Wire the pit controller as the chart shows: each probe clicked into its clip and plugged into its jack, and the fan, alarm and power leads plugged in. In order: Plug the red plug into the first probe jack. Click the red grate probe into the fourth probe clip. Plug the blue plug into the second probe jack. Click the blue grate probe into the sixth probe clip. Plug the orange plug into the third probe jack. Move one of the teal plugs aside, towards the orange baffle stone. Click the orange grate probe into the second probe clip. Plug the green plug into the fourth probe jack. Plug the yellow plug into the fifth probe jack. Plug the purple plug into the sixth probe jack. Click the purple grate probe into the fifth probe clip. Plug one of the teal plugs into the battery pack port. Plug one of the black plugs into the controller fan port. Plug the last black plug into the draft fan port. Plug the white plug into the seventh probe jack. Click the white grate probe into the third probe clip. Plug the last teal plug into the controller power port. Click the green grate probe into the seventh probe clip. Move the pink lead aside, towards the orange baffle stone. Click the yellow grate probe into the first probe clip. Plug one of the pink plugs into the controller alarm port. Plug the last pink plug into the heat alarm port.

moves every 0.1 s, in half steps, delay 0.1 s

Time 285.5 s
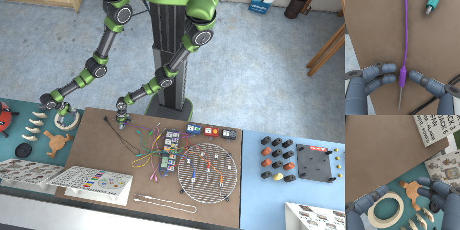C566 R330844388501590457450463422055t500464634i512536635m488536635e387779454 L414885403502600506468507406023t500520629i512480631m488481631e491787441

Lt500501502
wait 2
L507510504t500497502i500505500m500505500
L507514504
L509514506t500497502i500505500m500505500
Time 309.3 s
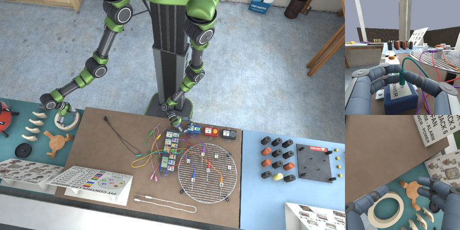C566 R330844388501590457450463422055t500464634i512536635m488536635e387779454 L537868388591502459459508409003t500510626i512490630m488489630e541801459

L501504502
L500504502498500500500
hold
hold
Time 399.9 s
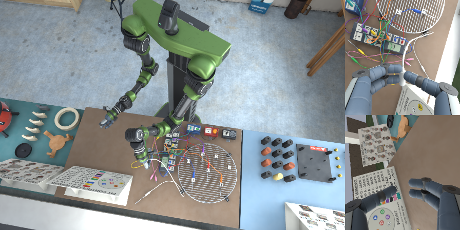C566 R384849381438557446530581551022t500480629i512520631m488519631e462839498 L471820319529596494503493400003t500511626i512491629m488489630e502829379

R502434500e499446498 L501434502e495440495
R501438502e499446498 L501438502e497442497
R501442502e499446498 L501442502e499444498
R501446502e500446498 L502444500e500446500
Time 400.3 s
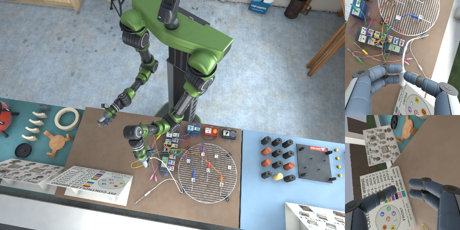C566 R384840381438557446530581551022t500480629i512520631m488519631e462830497 L471811319529596494503493400003t500510626i512491629m488489630e501819378

R501446502e499446498 L504444501e500446500
R502448500e499446498 L504446501e502446500
R502444500e499446498 L501446502e500446500
R502444500e499446498 L501446502e500446500
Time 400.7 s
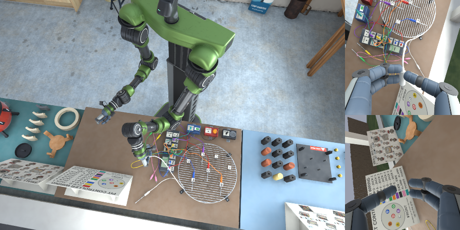C566 R384830381438557446530581551022t500480629i512520631m488519631e462821497 L471801319529596494503493400003t500510626i512491629m488489630e501810378

R501444502e499446498 L501444502e500444500
R501446502e500444498 L501446502e500444500
R501442502e500444498 L502442500e500444500
R502444500e499444498 L502444500e500444500
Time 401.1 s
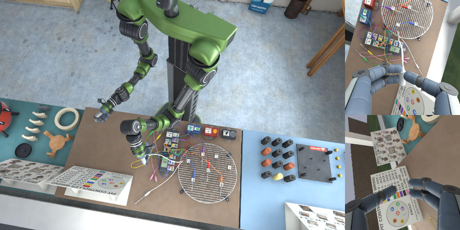C566 R384821381438557446530581551022t500480629i512520631m488519631e462813497 L471792319529596494503493400003t500510626i512491629m488489630e501802378

R502442500e499444498 L502442500e500444500
R502446500e499444498 L501446502e502444500
R501454502e500444500 L501456502e505448503
R501468502e500456500 L501468502e505460503
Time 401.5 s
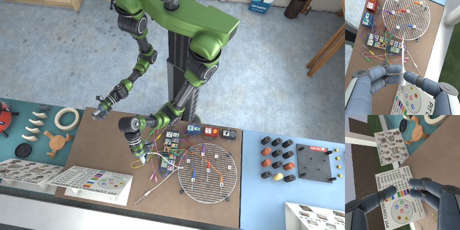C566 R384812381438557446530581551022t500480629i512520631m488519631e462803497 L471783319529596494503493400003t500510626i512491629m488489630e501792378

hold
hold
hold
hold
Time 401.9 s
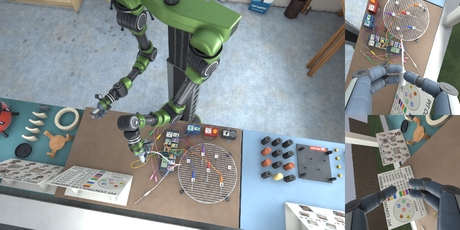C566 R384809381438557446530581551022t500480629i512520631m488519631e462798498 L471780319529596494503493400003t500510626i512491629m488489630e502788379

hold
hold
L512518519499500496500
L521540540501500488500
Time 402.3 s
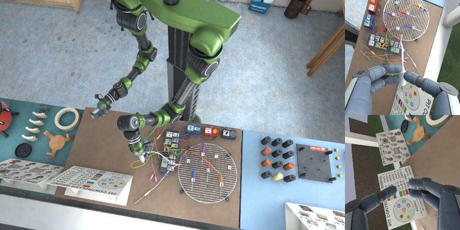C566 R384809381438557446530581551022t500480629i512520631m488519631e462798498 L471780319529596494503493400003t500510626i512491629m488489630e502788379

L534574569502500478500
L543598590502502469500
L550616604499506463500
L553620609499510456500
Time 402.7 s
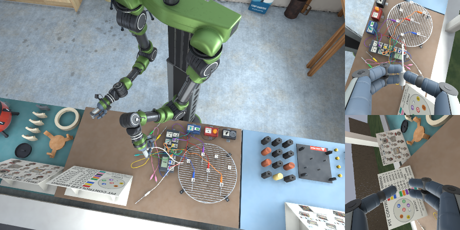C566 R384809381438557446530581551022t500480629i512520631m488519631e462798498 L476792330540591495502494400003t500510626i512491629m488489630e508793387

L553620609499514454500
L553616609497520454500
L549610606497524454500
L546604601495530455500
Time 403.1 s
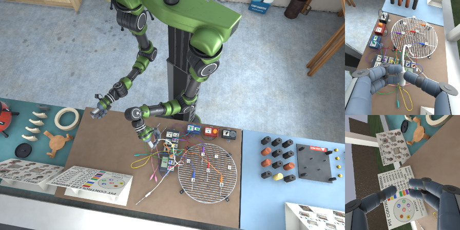C566 R384809381438557446530581551022t500480629i512520631m488519631e462798498 L483809345559580491493493400003t500510626i512491629m488489630e523799402

L544596596495532455500
L543592591494536457500
L542590585493538457500
L542588579490542458500
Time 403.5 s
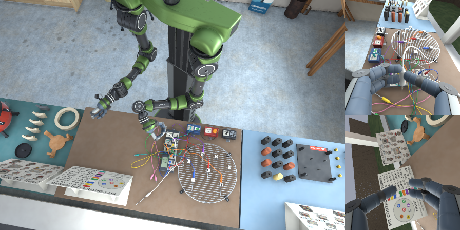C566 R384809381438557446530581551022t500480629i512520631m488519631e462798497 L491826362576560474471495404003t500510626i512491629m488489630e537801409

L542584569486544459500
L544582561486548459500
L545580549481550460500
L546580539481552462500
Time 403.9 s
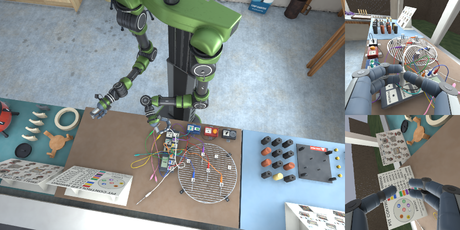C566 R384809381438557446530581551022t500480629i512520631m488519631e462798497 L497839373578539450447498415003t500510626i512491629m488489630e546800409

L545578526476554463500
L544576515476556463500
L540574504474556464500
L536572497475552467500
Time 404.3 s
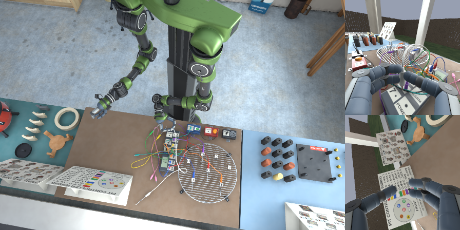C566 R384809381438557446530581551022t500480629i512520631m488519631e462798497 L503850376567517428426501432003t500510626i512491629m488489630e551800405

L526568494484538475500
L516560494494522482500
L507542498
hold
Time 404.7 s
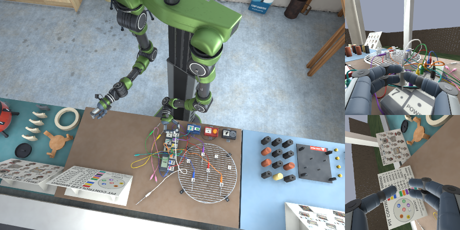C566 R384808381438557446530581551022t500480629i512520631m488519631e462798497 L508862375548499412413509452003t500510626i512491629m488489630e550800403

hold
hold
L502500500
hold
hold
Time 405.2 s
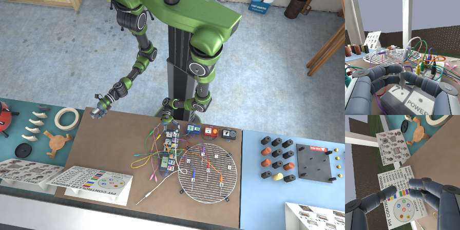C566 R384808381438557446530581551022t500480629i512520631m488519631e462798497 L508864375548499412413510453003t500510626i512491629m488489630e548800404

hold
L502500500
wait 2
L502504500
L501510502498500501500
L501514502
L500516502
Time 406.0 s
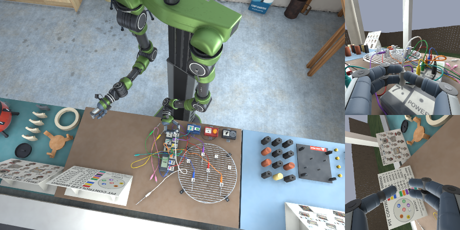C566 R384808381438557446530581551022t500480629i512520631m488519631e462798497 L508865375548499412413510452003t500510626i512491629m488489630e548800404

L500514500
L502512499
L503508497
L503506497
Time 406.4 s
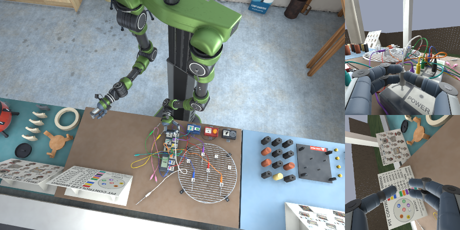C566 R384809381438557446530581551022t500480629i512520631m488519631e462798497 L508867375548498412413509452003t500510626i512491629m488489630e545800406

L502504499
L502504499
L501504502
L499504504498500500500
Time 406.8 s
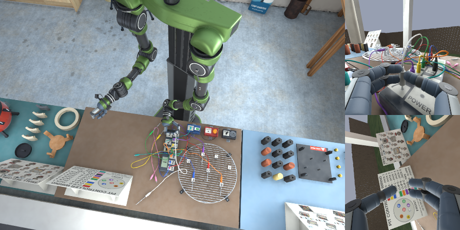C566 R384808381438557446530581551022t500480629i512520631m488519631e462798497 L508868375548499412413509452003t500510626i512491629m488489630e545801406

L499504504
hold
hold
hold
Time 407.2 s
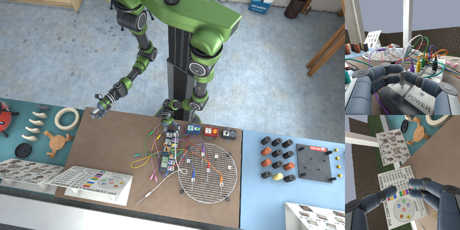C566 R384808381438557446530581551022t500480629i512520631m488519631e462798497 L508868375548498412413509452003t500510626i512491629m488489630e544801407

L502504500
L502506500498500500500
L502508500
L502512500
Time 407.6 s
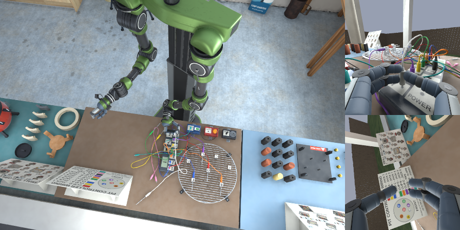C566 R384808381438557446530581551022t500480629i512520631m488519631e462798497 L508869375548497412413509452003t500510626i512491629m488489630e543801407

L502512500
L502514500t500494497i500506497m500508496
L504516501
L504516499
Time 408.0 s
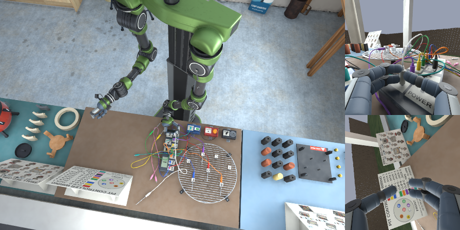C566 R384808381438557446530581551022t500480629i512520631m488519631e462798497 L508870375548497412413509452003t500510626i512491630m488489630e541801408

L504518499
L502518499
Lt500496499i500505498m500506497
Lt500499501i500503499m500504498
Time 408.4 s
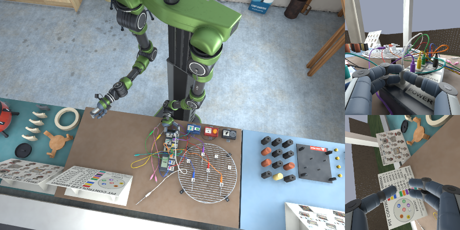C566 R384808382438557446530581551022t500480629i512520631m488519631e462798497 L508871375548496412413509452003t500510626i512491630m488490630e539801409

Lt500501502i500502499m500503499
Lt500500501
L505514495
hold
L505510497m500503498
L502504499500500500500t500504501i500497499m500498499
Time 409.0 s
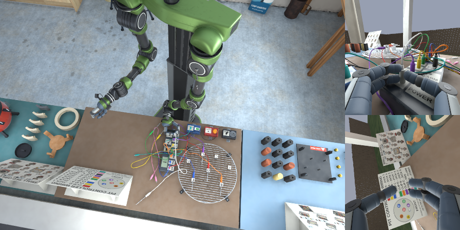C566 R384808382438557446530581550022t500480629i512520631m488519631e462798497 L508871376548496412413509452004t500511627i512490631m488489631e539801409

L502500500t500508502i500492500m500493499
Lt500509502i500491500m500492500
Lt500507501i500490500m500493500
Li500495500
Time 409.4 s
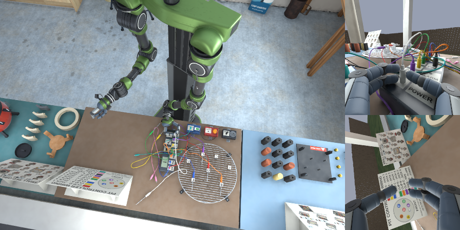C566 R384809381438557446530581551022t500480629i512520631m488519631e462798497 L508872376548497412413509452012t500515629i512487630m488486630e539801409

Li500498500m500499500
hold
hold
L490496524
